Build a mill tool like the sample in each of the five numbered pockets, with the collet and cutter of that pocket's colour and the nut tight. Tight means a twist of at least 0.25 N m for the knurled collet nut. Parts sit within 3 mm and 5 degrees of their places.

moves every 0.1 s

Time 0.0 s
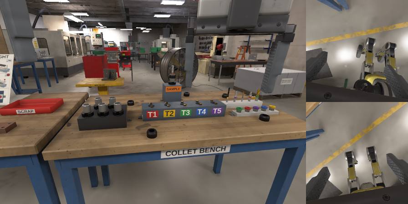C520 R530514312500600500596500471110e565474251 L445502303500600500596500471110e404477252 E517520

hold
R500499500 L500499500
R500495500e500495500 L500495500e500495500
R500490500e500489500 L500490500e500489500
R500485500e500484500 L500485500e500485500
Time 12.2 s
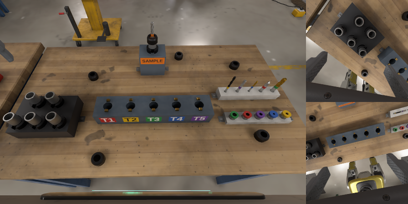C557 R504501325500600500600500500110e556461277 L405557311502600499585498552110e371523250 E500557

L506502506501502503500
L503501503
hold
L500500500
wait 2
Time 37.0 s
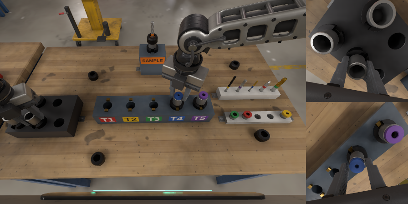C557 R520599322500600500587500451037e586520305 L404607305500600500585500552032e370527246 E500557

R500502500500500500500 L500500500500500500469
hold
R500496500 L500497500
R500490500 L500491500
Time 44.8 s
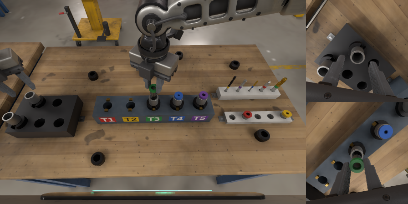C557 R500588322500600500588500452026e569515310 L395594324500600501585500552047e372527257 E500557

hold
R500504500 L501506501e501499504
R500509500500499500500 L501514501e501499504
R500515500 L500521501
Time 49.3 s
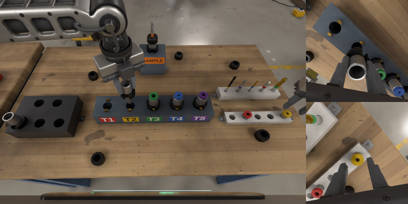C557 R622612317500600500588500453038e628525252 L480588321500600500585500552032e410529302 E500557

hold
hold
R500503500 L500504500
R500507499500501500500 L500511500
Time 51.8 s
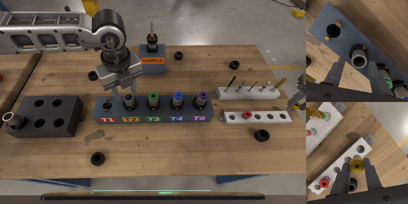C557 R617602317500600500588500452026e628525250 L477595321500600500586500551044e409533301 E500557

R460466502 L464486493
R451475502 L453492492
R447483501 L447497490
R445488502 L446500490
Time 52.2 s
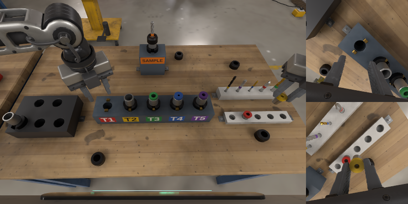C557 R596592318501600500588500452026e628523253 L456591317500600500586499551044e393530290 E500557

R445492502e491491529 L446502490500500500503
R445494502e488489534 L446503490
R444493502e486490535 L446503490
R444494502 L446503490
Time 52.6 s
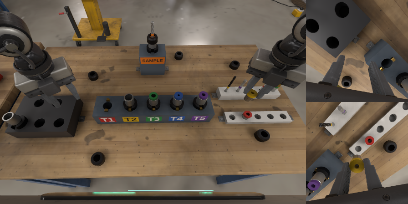C557 R571589318501600500588500452026e623519268 L432592313501600500586499551047e378528270 E500557

R445493502 L447502490
R445493502 L447502490
R444493502 L446502490
R444494501e465492539 L446502490
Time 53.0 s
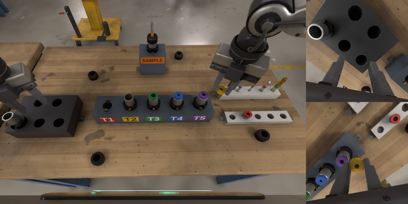C557 R547586319501600500588500452026e612516285 L409593308501600500586499551047e371526250 E500557

R445494502e460490537 L448503490
R445493503 L452503491
R445493502 L461502492
R445493502 L474500495
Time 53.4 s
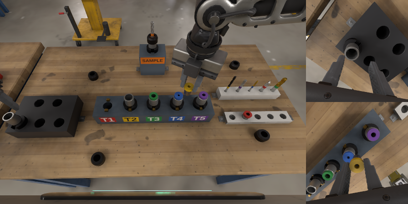C557 R523584320501600500588499452026e593514300 L390594305501600500586499551047e370524237 E500557

R445493502 L486500498
R445493502
R445495502
R445497502
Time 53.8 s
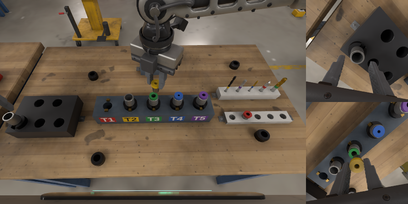C557 R499581321501600500588499452026e571513309 L388594304500600500586499551047e370524236 E500557

R447502502e450502507
R452509501e453504503
R465514501 L500500500
R481515502
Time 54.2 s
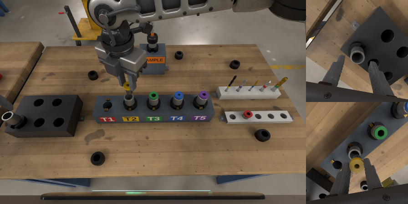C557 R480585321501600500588499452026e551515311 L388594304500600500586500551047e370524236 E500557

R494511502
hold
hold
R500500500
hold
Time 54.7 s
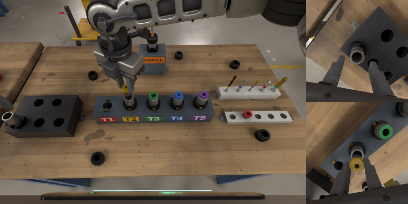C557 R479587321500600500588500452026e549517311 L388594304500600500586500551047e370524236 E500557

R500502500 L500503500
R501507500 L500509500500499501500
R500513500 L500517501
R500518500 L501525501
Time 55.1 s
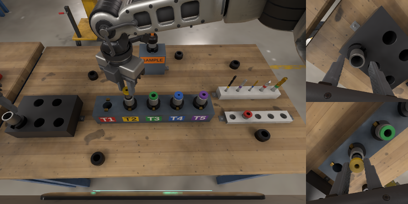C557 R479591321500600500588500452026e549519311 L388599305500600500585500552047e370524237 E500557

R500518500 L500526500
R500515500 L500520499
R500511500 L500512499
R500508500
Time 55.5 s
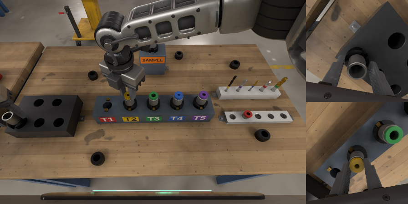C557 R480597321500600500588500452026e548522311 L388607304500600500585500552047e370525240 E500557

R500505499
R500503499
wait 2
R500503499499500500512 L500500500500500500460
L500500500500500500460
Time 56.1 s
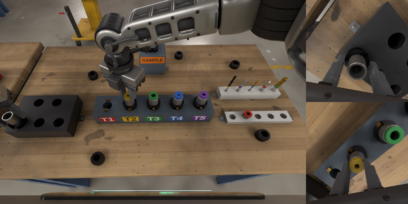C557 R479598322500600500588500452026e548523311 L388607304500600500585500552039e370525240 E500557

L500500500500500500461
hold
R500496500 L500497500
R500490500 L500492500
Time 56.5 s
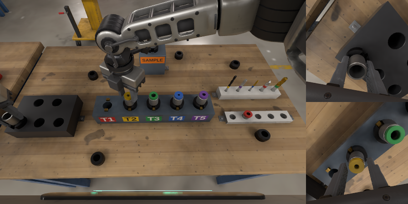C557 R479598321500600499588500452038e548523311 L388607304500600500585500552032e370525239 E500557

R505484500 L500480501
R514481499 L500467501
R528483499 L502457501
R542490498 L503451500
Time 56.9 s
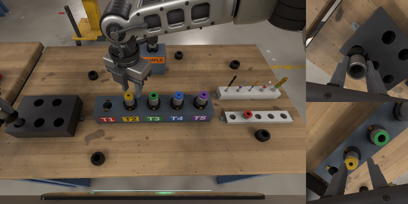C557 R486591321500600500588500452038e555519311 L388594305500600500585500552032e370524236 E500557

R552496498 L509454502
R555501497 L519464505
R555503497 L531478507
R555504497 L542492510
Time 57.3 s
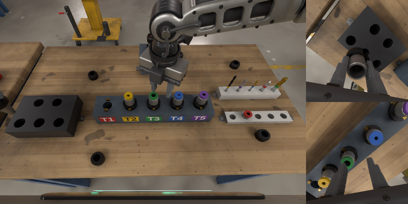C557 R509590320500600500588500452038e578517308 L396579306499600500585500552032e370524239 E500557

R555504497e548496479 L548501511e502500534
R555504497 L550504511e505499538
R555504498 L549503512e507499540
R555505497 L550504511e512501543
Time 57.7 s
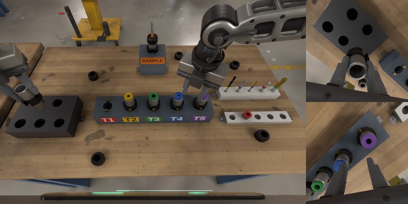C557 R533593319500600500588500452038e599517297 L417581311499600500585501552032e372524255 E500557

R555504497 L550503511e516502544
R555504497 L550504511e519503544
R555505497 L550504511e523503544
R555507497 L549504511e527502543
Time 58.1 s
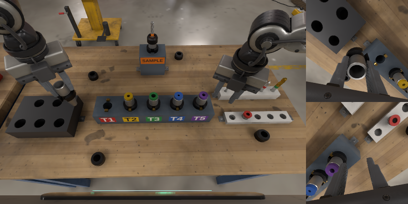C557 R554594318500600500588500452038e615518281 L436583316499600500585501552032e380526275 E500557

R554510498 L547504511e528502539
R552515497 L542505510e529504534
R546522498 L532507507e524504525
R536530498 L518508504
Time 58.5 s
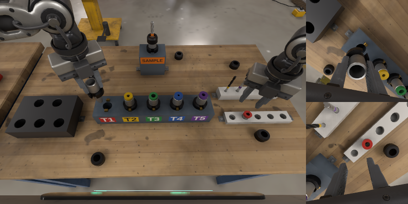C557 R579601317500600499588500452038e624522266 L457586320499600500585501552032e392527290 E500557

R523530498 L508506502
R510523499
R503513500
hold
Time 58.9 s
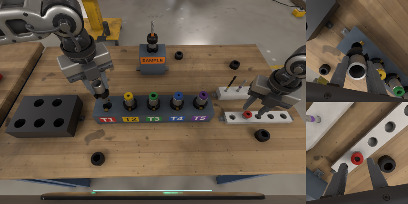C557 R586611316500600499588500452038e624524264 L459588321499600500585500552032e394528291 E500557

R500501500
hold
hold
R500503500 L500504500
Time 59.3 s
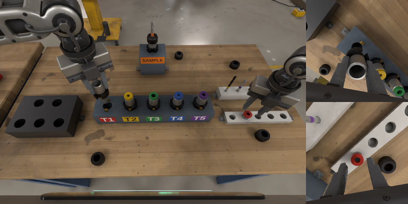C557 R586612316500600499588500452038e624524265 L459588321500600500585500552032e394528291 E500557

R499507500501500500500 L500511499
R499512499 L500521499
R499514499 L500527500
R500512500 L500527500
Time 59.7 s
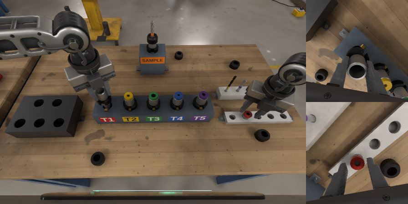C557 R585617316500600500588500452038e624526266 L459598321500600500585500552032e394532291 E500557

R500509500 L500521500500500499500
L500515499
L500510500
L500508500
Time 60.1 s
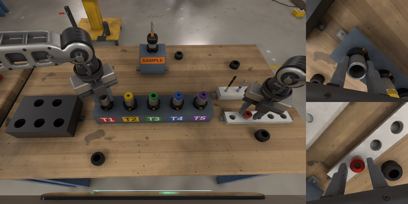C557 R585618316500600500588500452038e623527267 L459605321500600500585500552032e395535291 E500557

L500506500
R500500500 L500503500
hold
hold
R500500501500500500462 L500503500500500500512
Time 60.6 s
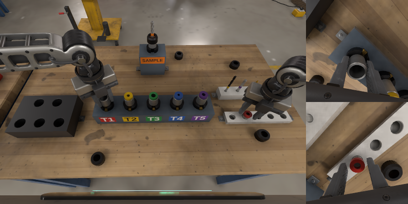C557 R585618316500600500588500452037e623527267 L459606321500600500585500552032e395536291 E500557

hold
hold
R500500500
R500496500 L500497499
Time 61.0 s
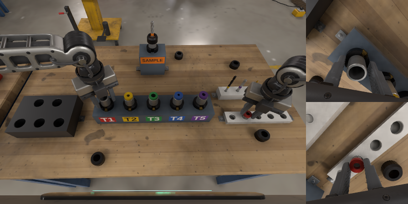C557 R585618316500600500588500452026e623527267 L459606321500600500585500552044e395536291 E500557

R500490500 L499492499
R499478500 L497482501
R497465500 L494472503
R491456500 L485469508500500500503
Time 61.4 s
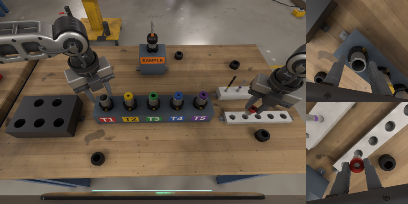C557 R584607316500600501588500452026e625524264 L457597322500600500585500552045e393533290 E500557

R481453501e499485500 L473475513
R469457501 L463483517499500500503
R458466502 L457490520
R451477502 L455493522500501500500e486492484
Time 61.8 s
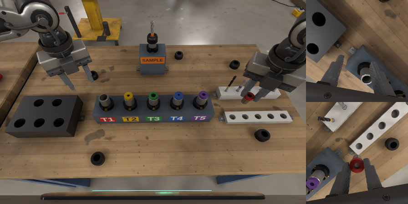C557 R570590317500600501588500452026e623518268 L440590330500600500586500552050e387529284 E500557

R448486502 L455494522e488492485
R446493502 L455495522500501500505
R444496503 L455495521
R444497503 L457496520
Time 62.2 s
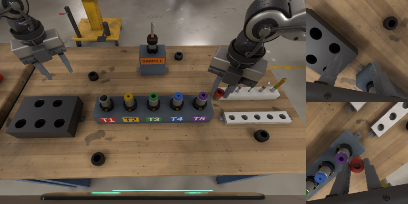C557 R546587318501600500588500452026e611515286 L421589339501600499586500551055e383527278 E500557

R444496502 L461495519
R445496502 L470496515501501501503
R445497502e454496530 L480497510
R445497502e452495526 L489498505
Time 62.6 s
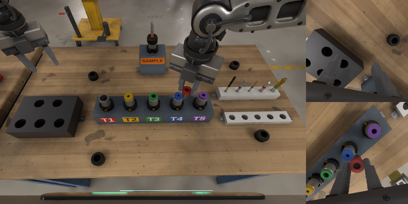C557 R521586319501600500588500452026e592513301 L409587344500600500587500550058e382527278 E500557

R445496503
R445496502 L499500500
R445497502
R445496503
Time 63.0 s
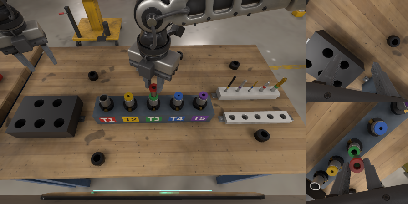C557 R497584319500600500588500452026e569513309 L409587345500600500587500550058e382527278 E500557

R445496502
R445497502
R445499503
R447502503
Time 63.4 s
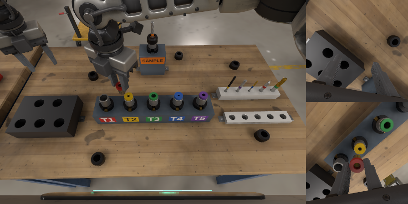C557 R473583320501600500588499452026e546515310 L409587345500600500587500550058e382527278 E500557

R451505502
R463508502
R479511502
R492510502
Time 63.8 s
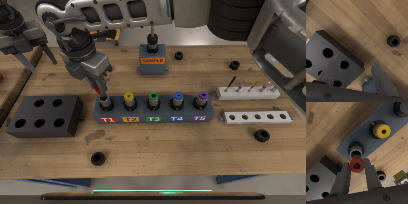C557 R459587321500600500588500452026e529520307 L409587345500600500587500550058e382527278 E500557

hold
hold
hold
hold
R500504501
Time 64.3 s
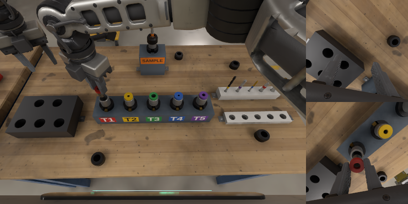C557 R459588321500600500588500452026e529521306 L409587345500600500587500550058e382527278 E500557

R500510501
R500516500
R500519500
R500517500
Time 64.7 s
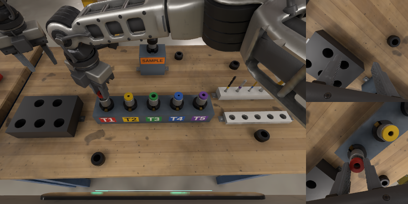C557 R459595321500600500588500452026e528524306 L409587345500600500587500550058e382527278 E500557

R500512500
R500509500
R500507500
R500504500
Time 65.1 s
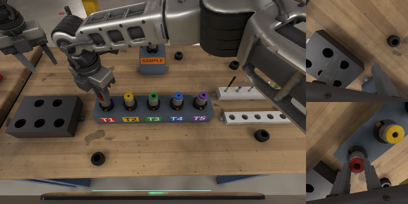C557 R459598321500600500588500452025e527527306 L409587345500600500587500550058e382527278 E500557

hold
hold
R500503500500500500512
hold
hold
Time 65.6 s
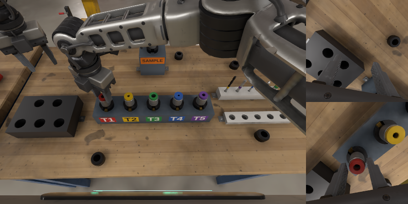C557 R459599321500600500588500452037e527527306 L409587345500600500587500550058e382527278 E500557

hold
R500496500
R500490500
R504485501
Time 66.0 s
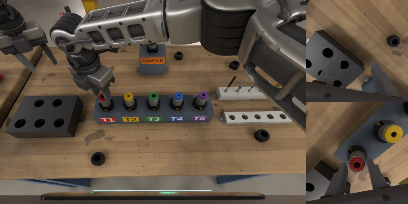C557 R459596321500600500588500452037e528526306 L409587345500600500587500550058e382527278 E500557

R511481502
R523483504e523485508
R537488506e536485510
R548494507e547487509
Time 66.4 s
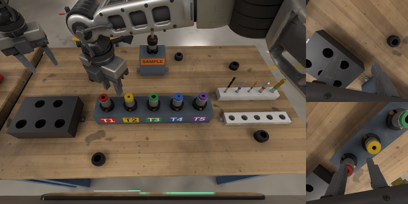C557 R469591323500600501588500452037e538521309 L409588345500600500587500550058e382527278 E500557

R552498508 Le500499501
R552499508499500500497
R552501508
R552503508
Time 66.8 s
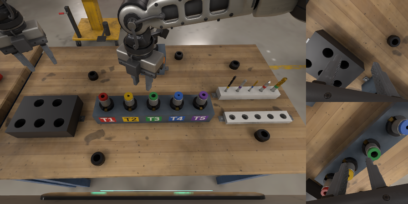C557 R494590327499600500588501452034e560516311 L409586345500600500587500550058e382525278 E500557

R552502508
R553502508
R552502508
R552503508
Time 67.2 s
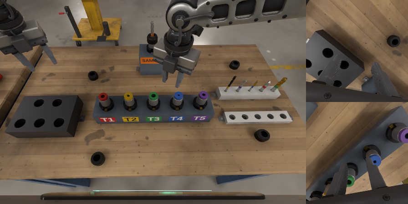C557 R517591330499600500588501452034e580516307 L409586345500600500587500550058e382526278 E500557

R552503508
R552502508500500499497
R552502508
R552502508e532499478
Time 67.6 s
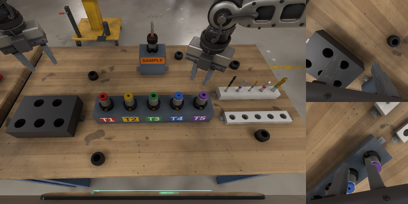C557 R540592334500600500588500452031e597517298 L409587345500600500587500550058e382526278 E500557

R552502508e528499478
R552502508e527502477
R552503508e524502477
R552502508
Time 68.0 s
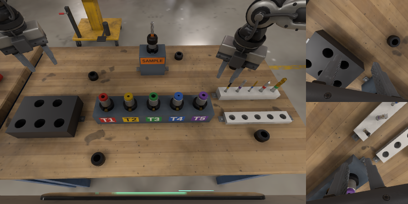C557 R563593337500600500588500452031e609517288 L409587345500600500587500550058e382525278 E500557

R551502508
R551502508500500500497
R552503508
R552503508
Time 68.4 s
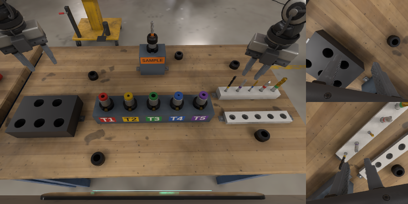C557 R586594341499600500588500452028e616519279 L409586345500600500587500550058e382525278 E500557

R552505508
R549507508
R543511507e502504497
R532512505e500503500
